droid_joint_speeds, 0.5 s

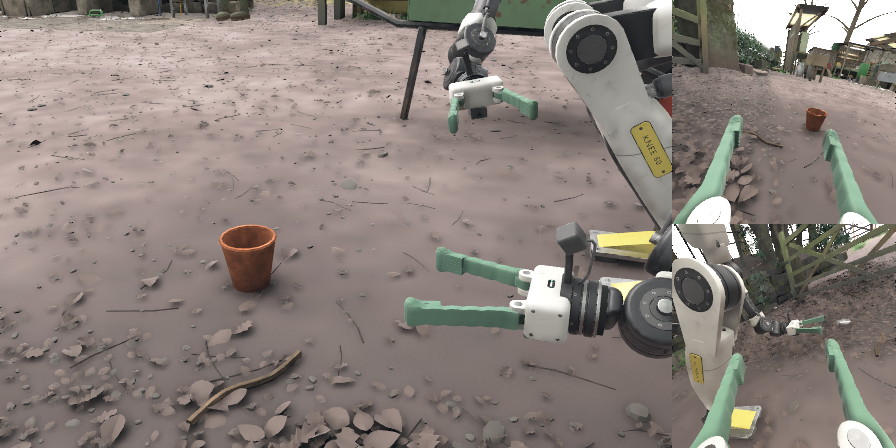R joints 79 29 -103 80 -5 42 -149, 344 38 309, -26 96 -7, 95 25 -18, 124. L joints 24 20 -21 43 41 62 -133, 395 442 195, 99 -15 -7, -15 -99 -2, 124. Torso joints 49. Camera 347 1045 563, 25 -87 -43, -96 -27 -1

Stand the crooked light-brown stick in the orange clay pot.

[-0.01, -0.01, 0.01, -0.02, -0.01, 0.01, -0.02, 0.00, 0.06, -0.03, -0.02, -0.14, 0.11, 0.06, 0.11, 0.00, -0.044]
